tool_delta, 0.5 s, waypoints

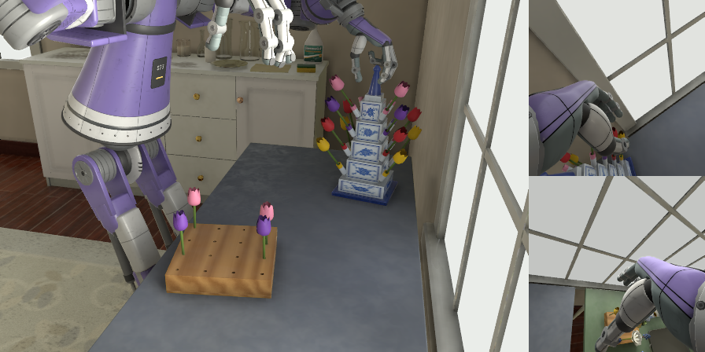R -20 96 594, 0 100 0, 73 0 -68, 96, tips 15 -12 123, 21 106 124, 4 106 125, -13 107 122. L 249 257 1163, -3 99 -13, -93 2 37, 37, tips 15 -21 124, 24 -73 126, 6 -73 126, -10 -40 66. Base. Camera 622, 0 40 92, 100 -1 0

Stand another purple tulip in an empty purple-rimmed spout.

R500500500500500500500 L653564606507494516501t500500500i500500500m500500500r500500500 B500500500
